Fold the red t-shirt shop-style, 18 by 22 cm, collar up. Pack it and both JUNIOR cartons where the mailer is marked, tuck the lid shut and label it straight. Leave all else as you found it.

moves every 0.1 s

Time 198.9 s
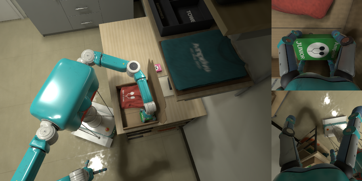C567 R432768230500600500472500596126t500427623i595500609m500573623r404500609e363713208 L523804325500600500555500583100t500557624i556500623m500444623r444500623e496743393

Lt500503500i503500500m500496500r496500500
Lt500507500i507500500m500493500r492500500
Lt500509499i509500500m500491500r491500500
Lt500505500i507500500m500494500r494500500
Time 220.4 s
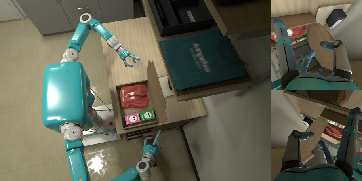C567 R527757277534557575412491546022t500480621i592500612m500515619r408500612e443719210 L497759413565556449552515584022t500521621i593500612m500485620r406500611e408733491

R518496511513497491500i503500497r497500497 L510493511493506486500i505500496e488503503
R517497512514496491500i502500498r497500497 L512494508493506486500
R517497513514496492500i502500498r498500498 L514494506494506486500
R516497513513497492500i502500498r498500498e517517507 L517494503494506486500m500499500
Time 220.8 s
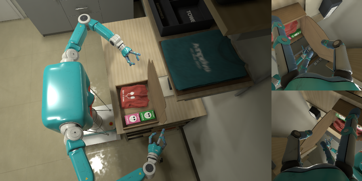C567 R536755283535533588408493539035t500475623i592500612m500524623r408500612e450726212 L503756417570533437564511576036t500525623i596500609m500476623r404500608e405736492

R515496513513497492500i502500498 L520495502493506486500
R514496513512497492500r498500498 L522496501494505486500
R512498512511497493500r498500498 L522496501495504487500
R510498510509498494500 L520496500495504490500
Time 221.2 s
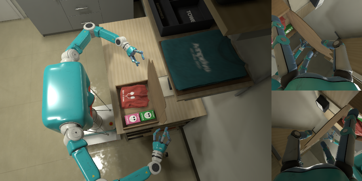C567 R543754289533513594406497534035t500475623i590500614m500524623r409500613e457734215 L512754418570513430570505571036t500525623i596500608m500476623r404500608e410756489

R508498508507498495500r497500497 L518497500496503492500
R506498507506498497500 L514498499497502493500
R504499505505499498500 L511498498498502494500
R502498503504500498500 L507498499498502496500
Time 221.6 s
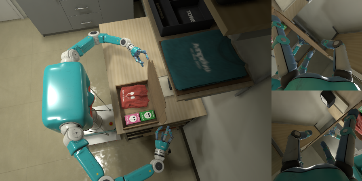C567 R546753292531502595405499531036t500475623i590500614m500524623r410500614e461740218 L519753418568502426574501568036t500525623i596500608m500476623r404500608e416768482

R501498502 L504498499499501498500
hold
R499498501
L499499500
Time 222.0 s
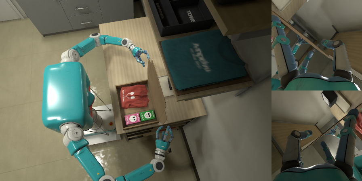C567 R547753292531500595405500531036t500475623i590500614m500524623r410500614e462741219 L520753417567500426574500567036t500525623i596500608m500476623r404500608e418770481

hold
Rt500505500i506500495m500495500r494500494 Lt500495500m500505500
R499499502 L501498498
R498499506t500505500m500495500 L502498495t500495500m500505500
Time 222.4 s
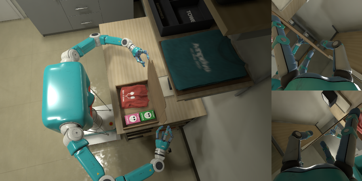C567 R546753293531500595405500531030t500478623i593500612m500522623r409500613e462741219 L521753417567500426574500567030t500522623i596500608m500478623r404500608e418770481

R498498510t500503499m500496499 L504499491t500498499m500503499
R497498514t500507497i500500499m500490496r497500497 L506498488t500493497i499500501m500510496r502500502
R497499515t500503499i501500499m500496499r496500496 L506498487t500497499i499500500m500504498r500500501
R496499515t500506498i499500501m500491496r498500498 L504499486t500493498i498500502m500510496r503500503
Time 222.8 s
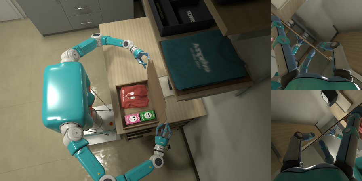C567 R546753298531500595405500531016t500484621i594500611m500514621r408500612e463742220 L523753412567500426574500567017t500516621i596500609m500485621r404500609e421769479

R496498515500500499500t500497502i502500498m500503502r495500496 L503498486t500491496i496500504m500513494r505500504
R496498514t500498502i503500497m500504502 L502498486t500501501i502500498m500499501r500500499
R497498511 L501499489t500505503m500493504r498500498
R497498508 L500499492
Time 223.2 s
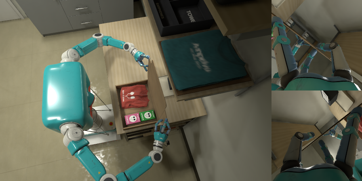C567 R545753304531500595405500531020t500483623i594500610m500517623r405500610e464742221 L524753407567501426574500567012t500514621i594500610m500489620r406500611e424768478

Ri503500497 Lm500493503
Lm500497501r499500499
hold
hold
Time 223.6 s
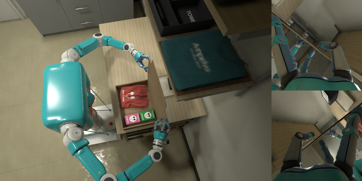C567 R544753305531500595405500531021t500482624i594500610m500518623r404500609e464742221 L525753406567500426574500567022t500518624i596500608m500483623r404500609e425768478

Lt500495500i502500498m500504500r498500498
hold
R499499500 Lt500494500r498500498
Lt500493499m500504500
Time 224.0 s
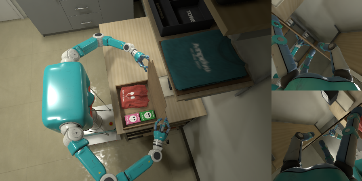C567 R544753305531500595405500531021t500482624i594500610m500518623r404500609e464742221 L525753406567500426574500567014t500513624i598500607m500486623r402500607e425768478

Lt500492498m500504500
Lt500491497m500505499
Lt500493497m500505498
Lt500493497m500506498
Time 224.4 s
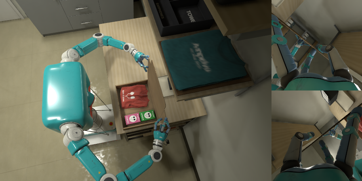C567 R544753305531500595405500531021t500482624i594500610m500518623r404500609e464743221 L525753406567501426574500567003t500505622i598500607m500489623r402500606e425768478

Lt500493497
Lt500491497
Lt500491496
Lt500491495m500506497
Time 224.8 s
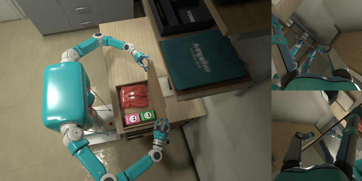C567 R544753305531500595405500531021t500482624i594500610m500518623r404500609e464743221 L525753406567501426574500567001t500503622i598500606m500488624r402500606e425768478

Lt500492494
Rt500505500m500496500r497500497 Lt500494495
Rt500506500
Rt500506500
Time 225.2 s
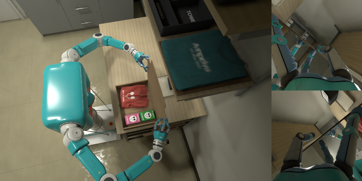C567 R544753305531500595405500531016t500486624i594500610m500516623r403500608e464743221 L525753406567501426574500567001t500503621i598500606m500488624r402500606e425768478

Rt500507499m500496500
Rt500508498m500496500r497500497
Rt500509497m500496499
Rm500495499
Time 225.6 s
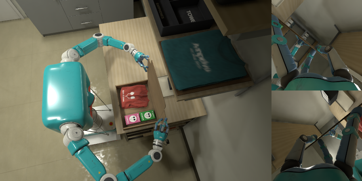C567 R544753305531500595405500531004t500494622i594500610m500512623r402500606e464743221 L525753406567501426574500567001t500503621i598500606m500488624r402500606e425768478

Rt500505498m500494498r498500497
Rt500506497r498500497
hold
Rt500507496
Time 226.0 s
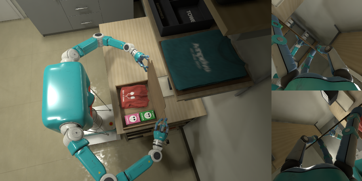C567 R544753305531500595405500531002t500496622i594500610m500511624r401500606e464743221 L525753406567501426574500567001t500503621i598500606m500488624r402500606e425768478

Rt500508495r497500497
hold
Rt500508494
L499498500500499499500
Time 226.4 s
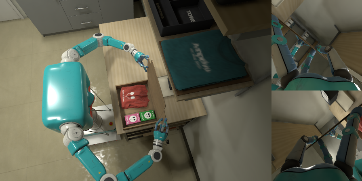C567 R544753305531500595405500531001t500497621i594500610m500512624r400500604e464743221 L525753406567501426574500567001t500503621i598500606m500488624r402500606e425768478

R497498499500502500500 L498498500500497499500
R495498498500504500500 L496499499500495500500
R494498498500506500500 L494498496500495500500
R493498499501507500500 L493498491500495500500
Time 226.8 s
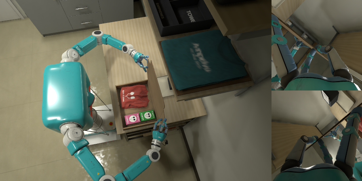C567 R543753304536500593407500536001t500497621i594500610m500512624r399500604e461742219 L524753405571500430570500571002t500504622i598500606m500488623r402500606e424762481

R492498500500507500500 L492498494500494500500
R490498502500507500500 L490498493499494500500
R490498503500507500500 L491498497499492500500e506438500
R491498505500507499500t500503498 L493498499499491500500e507458496
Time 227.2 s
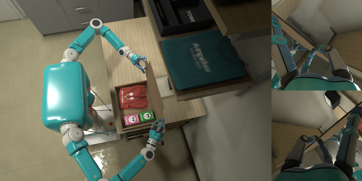C567 R540753304546500589411500546002t500495622i594500610m500511623r399500604e457743215 L520753403578499437563500578001t500505622i598500606m500490622r402500606e425736484

R491498506500508499500t500505498 L495498498500491500500
R492499506501508500500t500507497 L496498494500492500500
R492499504501508500500 L496498493501492500500
R493498505500507500500t500510495 L496498492501493501500t500495497
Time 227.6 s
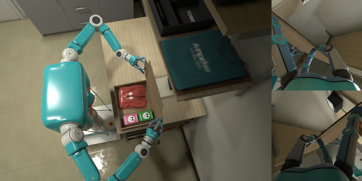C567 R538753305557500582418500557002t500493623i594500610m500509622r399500604e453747213 L519753403585499447553500585002t500506623i598500606m500491622r402500606e427727482

R494498505500506500500t500511494 L497498492500494501500t500492496
R495498505500504500500 L498498493500496500500t500489494
R496498505 L499498493500497500500t500487492
Lt500486491
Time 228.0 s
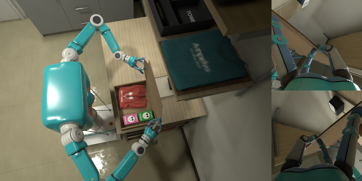C567 R537753305562501578422500562001t500493623i595500610m500508622r399500604e452750212 L518753403589500454546500589002t500507623i598500606m500492622r402500606e429725481

R497498505501500500500 L499498494t500486490
hold
hold
R498498504
hold
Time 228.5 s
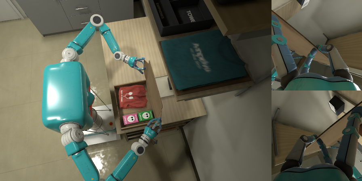C567 R537753305563500578422500563001t500494623i595500610m500508622r399500604e451751213 L518753403589500455545500589001t500506622i598500606m500492621r402500606e429725481

R498498504500500499500 L499498494
R497498505500501499500 L499498493501499500500
R497498507501503500500 L499498491500497500500
R496498508501504500500 L500498490500496500500
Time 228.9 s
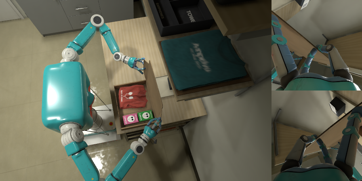C567 R537753305565500576424500565001t500494623i595500610m500508622r399500604e451753213 L518753402590500457543500590001t500506622i598500606m500492621r402500606e430725480

R495498509500505500500 L500498489500496499500
R496498508500505500500 L499498489500495500500
R496498508501505500500 L499498489500495500500
R496498508501505499500e502521507 L499498490500495500500
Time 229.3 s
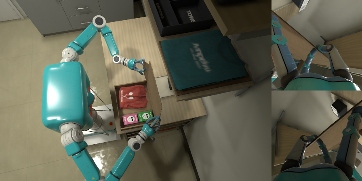C567 R536753308571500570430500571001t500494623i595500610m500508622r399500604e451758214 L518753400594500466534500594001t500506622i598500606m500492622r402500606e434724477

R496498508500505499500e503521508 L499498490500495500500e514497490
R496498508500505500500e503518508 L499498490501496500500
R496498507501504500500e503513507 L499498490501497500500
R497498506501503500500e502509505 L499498491500498500500
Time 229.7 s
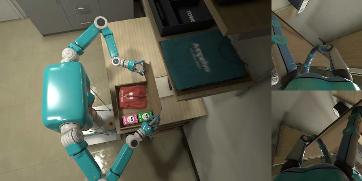C567 R535753309576500565435500576001t500494623i595500610m500508622r399500604e452764216 L518753399596500473527500596000t500506621i598500606m500492622r402500606e438723474

Re502506504
hold
hold
hold
hold
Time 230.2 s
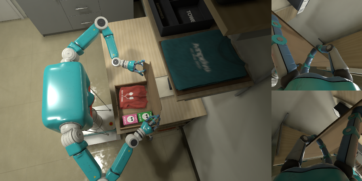C567 R535753309577500564436500577001t500494623i595500609m500508622r399500604e452765217 L518753399597500474526500597000t500506621i598500606m500492622r402500606e438723473

R498498505 L499498493500500500500
L498498493500499500500
R498498505 L497498493500498500500t500488492
R498498505 L497498492500497500500
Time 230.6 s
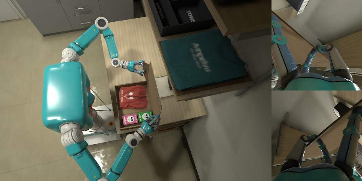C567 R535753309577500564436500577001t500494623i595500609m500508622r399500604e452765217 L518753399597500477523500597000t500506621i598500606m500492622r402500606e439723472

R499498505 L497497491500495500500
R499498506 L497497489500494500500
R499498506 L497498489500494500500
R499498506 L497498489500494500500
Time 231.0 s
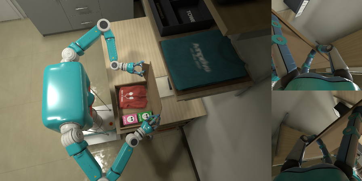C567 R536753310577500564436500577001t500494623i596500609m500508622r399500604e453765217 L517753397599500485515500599000t500505621i598500606m500492622r402500606e444724468

L497498489500494500500
R499498505 L498498489500493500500
R499498505t500505497i503500497 L499498490500493500500
R500498505t500508495 L500498490500493500500
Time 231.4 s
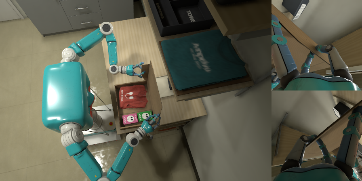C567 R536753310577500564436500577001t500493623i596500609m500508622r399500604e453766218 L516753395600500498502500600000t500503620i598500606m500491622r402500606e449726462

R500498505t500511493 L500498491500493500500e514501480
R499498505t500514491 L500498491500493500500
R499498505t500514490 L500498491500493500500
Rt500514490 L500499491500494500500
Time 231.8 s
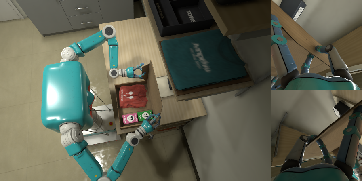C567 R536753311577500564436500577001t500494622i597500608m500508622r399500604e454766219 L516753393600500510490500600000t500503620i598500606m500491623r402500606e454726455

R500498504 L501498491500494500500
R499498504 L502498491500493500500
R499498504 L502498492500494500500
R499498504 L501498493500496500500
